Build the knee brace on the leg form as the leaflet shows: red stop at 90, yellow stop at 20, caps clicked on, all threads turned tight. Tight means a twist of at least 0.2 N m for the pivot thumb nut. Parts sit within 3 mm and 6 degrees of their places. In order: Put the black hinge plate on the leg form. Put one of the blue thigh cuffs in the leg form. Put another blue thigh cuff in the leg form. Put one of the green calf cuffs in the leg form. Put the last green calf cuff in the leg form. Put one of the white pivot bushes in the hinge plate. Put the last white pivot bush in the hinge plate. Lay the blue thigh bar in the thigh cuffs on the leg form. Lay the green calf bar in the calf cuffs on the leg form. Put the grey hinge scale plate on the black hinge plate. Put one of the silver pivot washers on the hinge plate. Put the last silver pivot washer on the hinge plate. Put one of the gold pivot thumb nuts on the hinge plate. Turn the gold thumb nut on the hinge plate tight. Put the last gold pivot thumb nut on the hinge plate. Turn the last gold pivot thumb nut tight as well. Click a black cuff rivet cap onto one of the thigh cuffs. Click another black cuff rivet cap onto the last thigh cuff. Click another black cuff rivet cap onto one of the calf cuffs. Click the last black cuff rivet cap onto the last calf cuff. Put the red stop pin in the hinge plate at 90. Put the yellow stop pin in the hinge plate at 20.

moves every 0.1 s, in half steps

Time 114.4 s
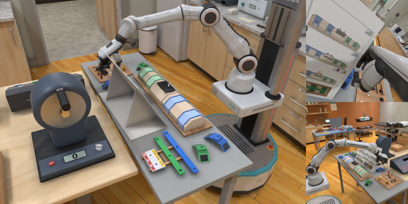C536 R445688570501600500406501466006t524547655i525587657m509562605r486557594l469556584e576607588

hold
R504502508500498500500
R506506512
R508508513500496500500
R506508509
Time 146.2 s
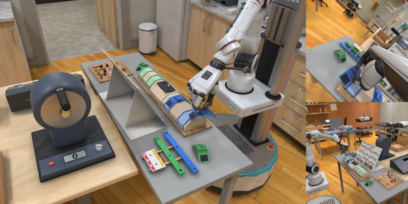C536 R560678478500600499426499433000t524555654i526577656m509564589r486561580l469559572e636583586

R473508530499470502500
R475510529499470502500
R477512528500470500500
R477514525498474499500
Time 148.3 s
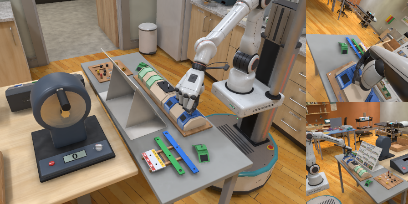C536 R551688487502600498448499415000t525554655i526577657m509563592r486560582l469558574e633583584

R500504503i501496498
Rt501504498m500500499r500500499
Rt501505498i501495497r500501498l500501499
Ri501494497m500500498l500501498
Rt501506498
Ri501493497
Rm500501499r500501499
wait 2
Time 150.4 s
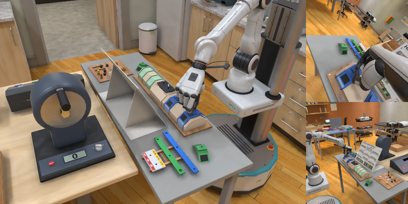C536 R552687487502600497448498415000t525554655i527577656m510563592r486560582l469558574e633583584

R500506503
R499504502
R502504501
hold
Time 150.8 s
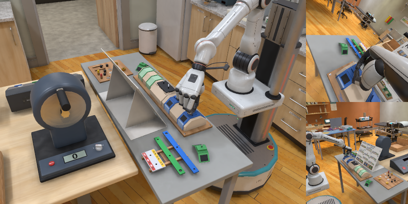C536 R552688487502600496448498415000t525554655i527577656m510563592r486560582l469558574e633583584

R500500503
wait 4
Rt500501499i500498499
Rt500501500i500499500
Rt500499500i500501500
Rt500498500i500502500
Rt500497500i500503500
Rt500497500i500503500
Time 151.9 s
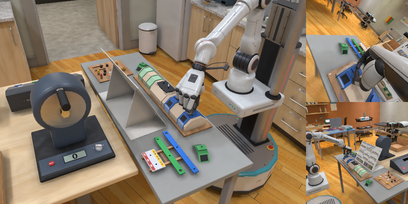C536 R552689487502600496448498415000t524552655i526579657m510563592r486560582l469558574e633583584

Rt500495500i499507500m500499505r500498504l501498503
Rm499499508r500497505l501497504
Rt500497500i499504500m499500508r500497505l501497504
Rt500498500m500500507r500498505l501498504
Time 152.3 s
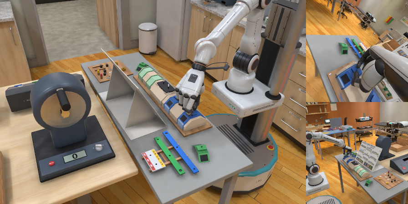C536 R552689487502600496448498415006t524547655i525586657m509562600r486557587l470555578e633583584

Rm500499505r500500503l500500502
Rm500500503r500500503l500500502
R500490497m500500502r500500503l500500502
R503472490r500500503l501500502
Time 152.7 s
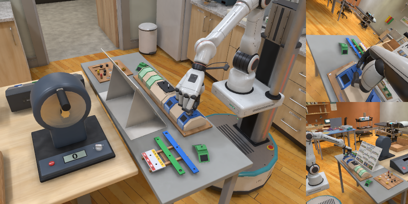C536 R551688487502600496448498415007t524546655i525587657m509562605r486556591l470554582e633583584

R504464471t500502499i500498499r500501502l501501503
R505472442500498500500t501505498i501496498m500500497r500501499l500502500
R505488420503494500500t500502499i500499499m499500500r500500501l500501501
R507498411503492500500t500503499i500497499m500500499r500500499l500500499
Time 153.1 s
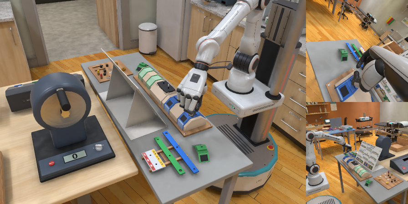C536 R552683476502600497449499414002t525549653i526584655m509562603r486557593l470556583e629583579

R509504413502494501500t500505499i500495499m500500496r500500496l501501496
R508510420500494503500t501505498i501494498l501501496
R507512429499494502500t500497502i500503502m500500503r500500503l500500502
R505514437500494500500i499505502m500500503r500500503l500498504
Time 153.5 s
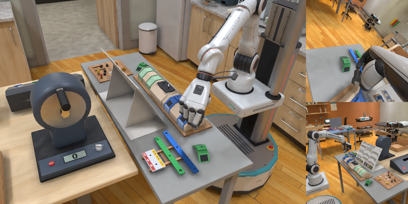C536 R554685458502600500454501411000t525553653i526581655m509561601r486557590l470556581e622586568

R504512446m500500503r500500503l500500503
R503512455497496500500m500501502l500500501
R503512465
R503512475
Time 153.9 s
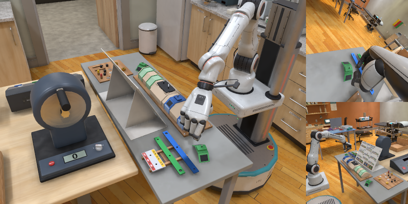C536 R554688447502600501456502410004t524548655i525585657m509562605r486557593l470556584e618589560

R502510484499500502500
R502510494
R501506498
R500500503
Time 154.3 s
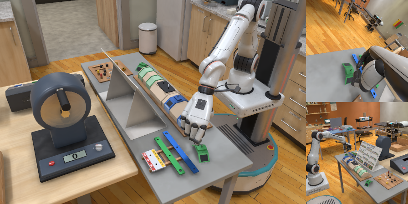C536 R554691445502600501456502410004t524548655i525585657m509562605r486557593l470555584e617591557

R500498503
hold
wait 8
R500496503
hold
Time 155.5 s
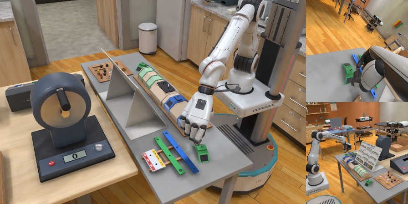C536 R554691445501600501456501410004t524548655i525585657m509562605r486557593l470555584e617590557

hold
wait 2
R507510497
R511522491
R513526489
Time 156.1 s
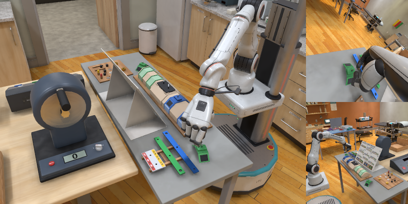C536 R556693443502600501456501410004t524548655i525585657m509562605r486557593l470555584e617591556

R509524494
R506520499
R502516501
R500510500
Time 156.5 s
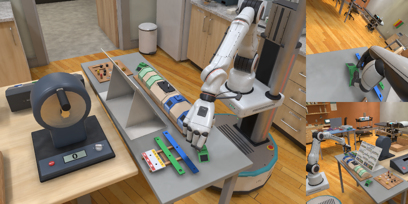C536 R557698442501600501456501410004t524548655i525585657m509562605r486557593l470555584e616592554

R500508503
hold
R500500503
hold
Rt500504500i500497500
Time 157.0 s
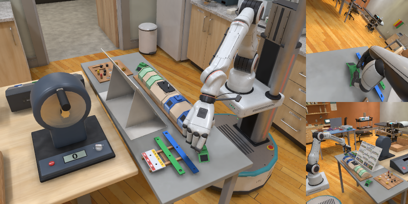C536 R557699442501600501456501410004t524548655i525585657m509562605r486557593l470555584e616592554

Rt500506499i501495500
Rt500505500
Rt500503500i501495500
Rt500503500i500495500
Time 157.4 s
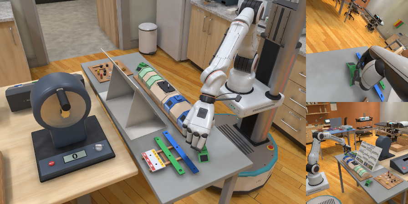C536 R557699442501600501456501410000t525554655i526580657m509562605r486557593l470555584e616592554

Rt500503500i500495500
Rt500500499i500499499
Rt501503497i501497497m500500497r499501498l501500498
Rt501506496i501494496m500499495r500500496l501501496
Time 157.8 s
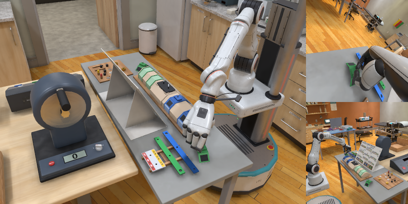C536 R557699442501600501456501410000t524554655i526579657m509562605r486557593l470555584e616592554

Rm500500495r500500496
R502496501t501506497i501494497m500500495r500500496l501501496
R502490501t501506498m500500496r500500496l501501497
R500484503m500500496r500501496l501501497
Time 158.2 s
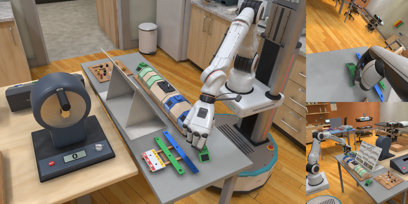C536 R557699442501600501456501410000t525555654i526577656m509562598r486557587l470557578e616592554

R500480503m500500496r500501496l500501497
R500478503m500500496r499501496l500501497
Rm500500496r499501496l500501497
R500492503m500501496l500501497
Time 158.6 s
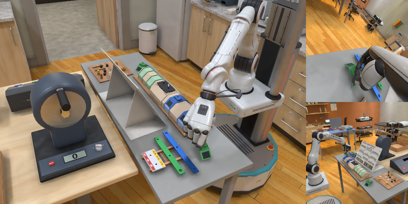C536 R557696442501600501456501410000t525555654i526577656m509562593r486558583l470558575e617591555

Rr500502498l500501498
hold
Rm500501499r500502499
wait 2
R502476501
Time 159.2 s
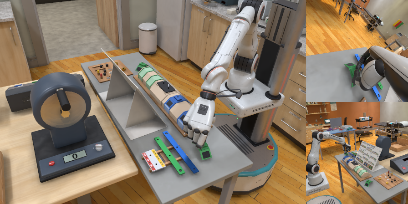C536 R557696442501600501456501410000t525555654i526577656m509564589r486561580l469560572e617591555

R500452503500502500500
R497432510499510502500
R494428523500518500500
R487426545500524500500
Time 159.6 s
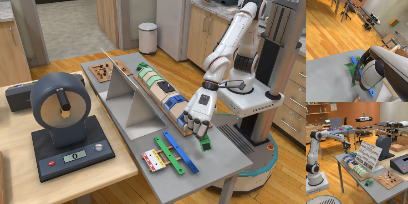C536 R556683444501600500450501413000t525555654i526577656m509564589r486561580l469560572e620589560

R477434570500528503500
R470452587500530503500
R467468594502530501500
R464478598502530501500
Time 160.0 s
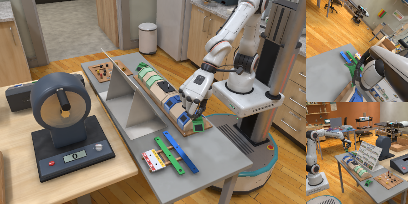C536 R550672461500600499432499427000t525555654i526577656m509564589r486561580l469560572e627585573

R464482598502528501500
R463484599503530502500
R462484601503530502500
R465486600503530502500
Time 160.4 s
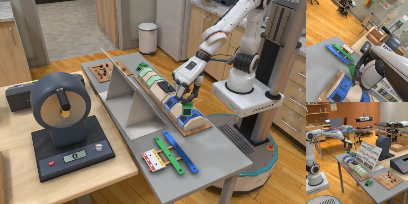C536 R542669482499600498417498444000t525555654i526577656m509564589r486561580l469560572e633583583

R465488600503530502500
R465492600503530502500
R464496602502530501500
R465500603502530501500
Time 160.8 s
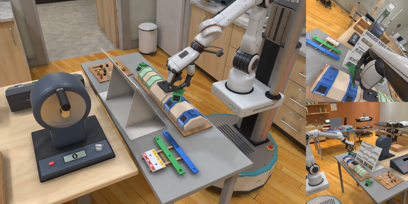C536 R535667501497600498408497461000t525555654i526577656m509564589r486561580l469560572e640583590

R465504603503530502500
R464510602503530502500
R464514602504532501500
R465514600503532502500
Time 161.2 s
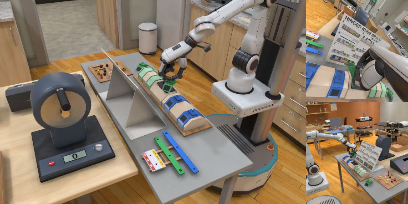C536 R527668523496600498402496483000t525555654i526577656m509564589r486561580l469560572e645583593

R465516600503530502500
R466516599503530502500
R468516593503528502500
R470516587503526502500
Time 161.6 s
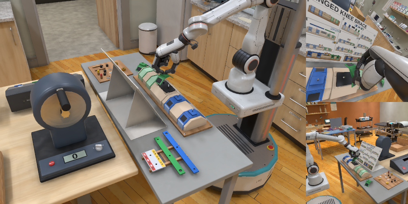C536 R520671544495600499400495505000t525555654i526577656m509564589r486561580l469560572e646583592

R472518581503524502500
R476520571503522502500
R480524562502520501500
R484528550502518501500
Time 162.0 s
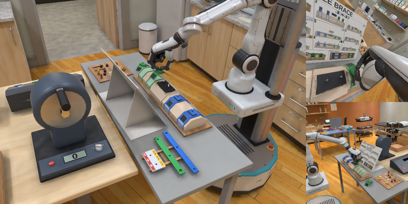C536 R513676562494600500403495524000t525555654i526577656m509564589r486561580l469560572e644583590

R486532539503516502500
R490534527
R497534515503504500500
R500528507
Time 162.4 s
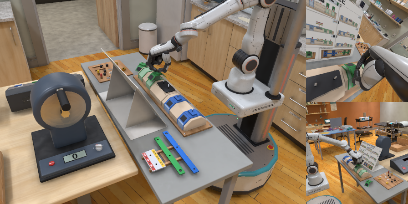C536 R511683568494600501405494531000t525555654i526577656m509564589r486561580l469560572e640583589

R499522502
R500514500
R502508501
R502502501
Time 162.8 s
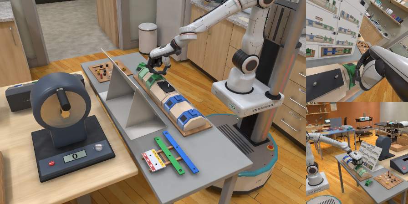C536 R511686568494600502405494532000t525555654i526577656m509564589r486561580l469560572e639583588

hold
hold
hold
hold
hold
hold
hold
hold
R500500500
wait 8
R502504501499502502500
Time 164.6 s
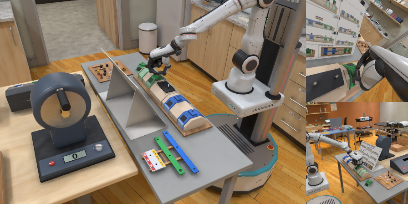C536 R511687568494600502405494532000t525555654i526577656m509564589r486561580l469560572e638583588

R502508501
R499508502
R499504502
R502504501
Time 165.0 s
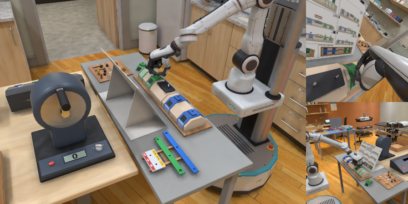C536 R511688568493600502406493532000t525555654i526577656m509564589r486561580l469560572e638583588

R502504501
hold
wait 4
R502500501
R502496501
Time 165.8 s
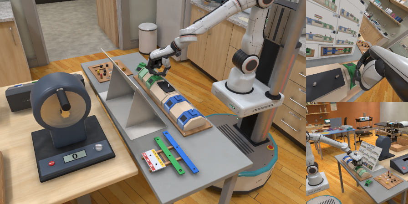C536 R511688568494600501406493533000t525556654i526578656m509564589r486561580l469560572e638583588

R500492500
R500488500
hold
hold
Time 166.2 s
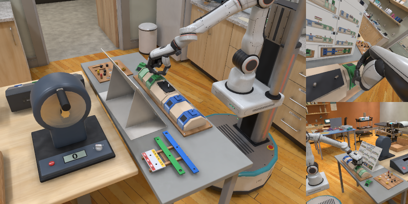C536 R511687568493600502406493533000t525556654i526578656m509564589r486561580l469560572e639583588

hold
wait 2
R502504501502502501500
R502508501503504502500
R501508498503504502500
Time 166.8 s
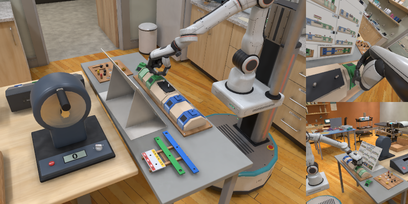C536 R511687568493600503406493534000t525556654i526578656m509564589r486561580l469560572e638583588

R501504498
R500504500
hold
hold
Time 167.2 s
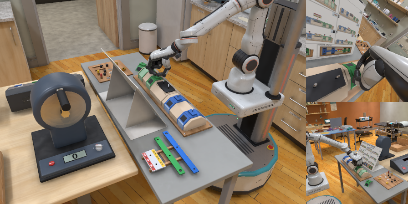C536 R511689568492600504407491535000t525556654i526578656m509564589r486561580l469560572e637583588

R502500501
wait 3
Rt500503499i500497499
Rt500499500i500499500
Ri500501500
Rt500498500i500502500
Rt500498500i500502500
Rt500497500i500503500
Rt500493501i499507500m500499506r500499502l501497503
Rt500492501m500499508r500497509l500498504
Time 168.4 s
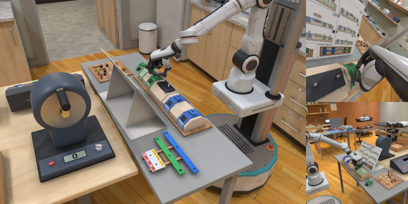C536 R511689568492600504407491535001t524551653i526583656m510563591r486560581l469559573e637583588

Rt500492501m499500508r500499507l501498508
Rm499500508r500499504l500499505
R498492506t500498501i500498500m500500503r500500503
R495478514m500500503l500500502
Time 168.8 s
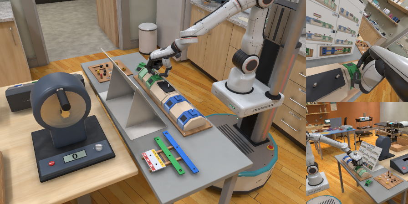C536 R511688569492600504407492535009t524544654i525587656m509563601r486558588l469556580e638583588

R488470533499496502500t500503501m500500503r500500503l501500502
R481478558500490500500t500504500r500500503l501500502
R477490570500484497500m500500503l501500502
R477500567500482497500r500499502l500500502
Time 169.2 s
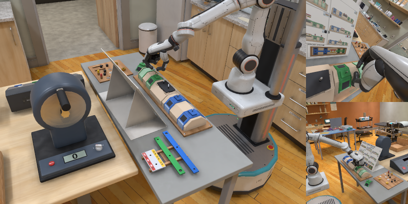C536 R507684579494600503404493528005t524547655i525585656m509562604r486558592l470556583e639583588

R476502564498482499500m500500502r500499502l500499502
R478502565501480498500
R479502564501480498500
R480502559500482500500
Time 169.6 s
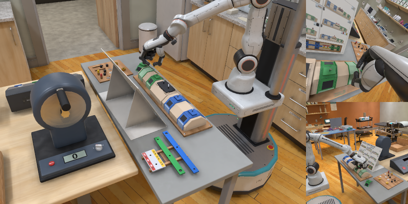C536 R502685593496600501401496513004t524548655i525585656m509562605r486557594l469555585e634583588

R480506559501482498500
R479506564500482497500
R478506565500480497500
R477504567501480498500
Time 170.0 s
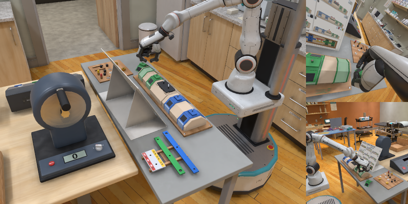C536 R498686606498600500400498498004t524548655i525585656m509562605r486557594l469555585e625583591

R477506567501480498500
R479506564500480497500
R481506558498482499500
R484506550500486500500
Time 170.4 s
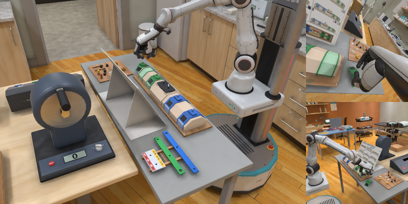C536 R493688619500600499401500483004t524548655i525585656m509562605r486557594l469555585e615586597

R487508542501488498500
R489508532
R493508524500498500500
R496506516
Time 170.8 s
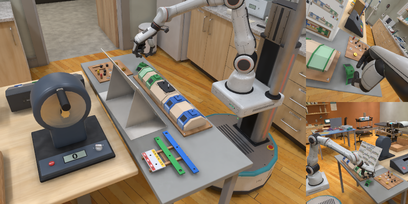C536 R490690626501600499403501478004t524548655i525585656m509562605r486557594l469555585e609588601

R499506509
hold
R503502500
hold
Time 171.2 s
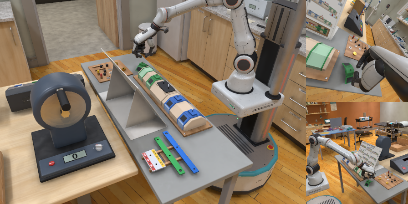C536 R490691628501600499403501478004t524548655i525585656m509562605r486557594l469555585e608589602

hold
R501498498
hold
hold
hold
hold
hold
R501498498
hold
hold
R503498500
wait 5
R499510492
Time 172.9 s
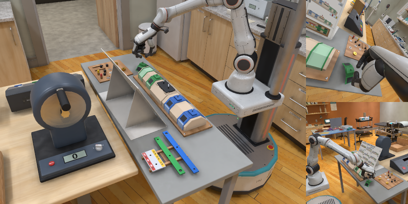C536 R490691628501600499403501478004t524548655i525585656m509562605r486557594l469555585e608589601

R496520482
R496526482
R498524489
R502522494
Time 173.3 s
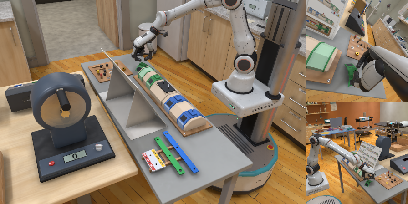C536 R489696625501600499403501477004t524548655i525585656m509562605r486557594l469555585e606589601

R502518497500500500500
R501512498
R500508500
hold
